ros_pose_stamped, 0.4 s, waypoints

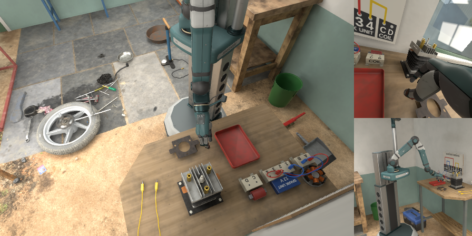R 421 422 897, -1 38 -93, 89 42 16, 12, tips 15 27 124, 16 66 125, 6 44 75. Base. Camera 760 624 1631, -38 -43 -82, -71 71 -5
pose: {position: {x: 0.4214, y: 0.4216, z: 0.8974}, orientation: {x: -0.513, y: -0.837, z: -0.162, w: 0.105}}
gripper: {position: 0.0125}
thumb: {thumb_x: 0.0149, thumb_y: 0.0274, thumb_z: 0.1242}
index: {index_x: 0.0155, index_y: 0.0660, index_z: 0.1253}
middle: {middle_x: 0.0062, middle_y: 0.0439, middle_z: 0.0750}
base: {forward: 0.0000, left: 0.0000, turn_left: 0.000}

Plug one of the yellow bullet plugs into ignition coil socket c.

pose: {position: {x: 0.5384, y: 0.3411, z: 0.8800}, orientation: {x: -0.666, y: -0.688, z: -0.242, w: 0.158}}
gripper: {position: 0.0121}
thumb: {thumb_x: 0.0150, thumb_y: 0.0274, thumb_z: 0.1242}
index: {index_x: 0.0154, index_y: 0.0663, index_z: 0.1253}
middle: {middle_x: 0.0061, middle_y: 0.0437, middle_z: 0.0756}
